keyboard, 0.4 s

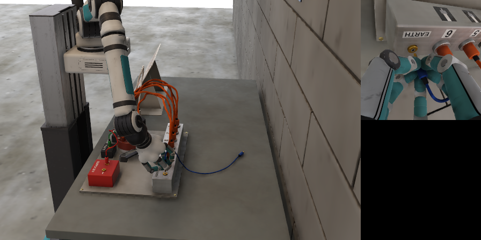R -52 729 1190, 41 82 40, 59 -58 57, 11, tips 0 -12 144, 10 -3 146, 9 11 143, -9 12 143, -11 -3 146. Base. Camera 832, 0 42 91, 100 0 0

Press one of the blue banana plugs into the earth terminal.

> a1 f8 w1 x11
